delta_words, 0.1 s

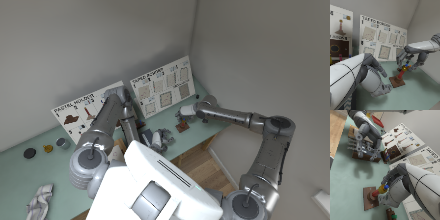R 121 1031 484, 1 100 1, -99 1 14, 32, tips 15 27 135, 26 74 135, 6 75 135, -11 43 71. L 30 1027 381, 70 64 31, 41 0 -91, 13, tips 15 -30 134, 17 -71 136, 7 -47 80, -11 -43 71. Base. Camera 1139, 0 88 47, 100 0 0

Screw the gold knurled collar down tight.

R left 3 up 3 near 2 tipnear 1 ccw 23 tipleft 1t500500500m500501500r500500500 L right 0 tipaway 0 close 1t500500500i500500500m500501499r500500500 B500500500
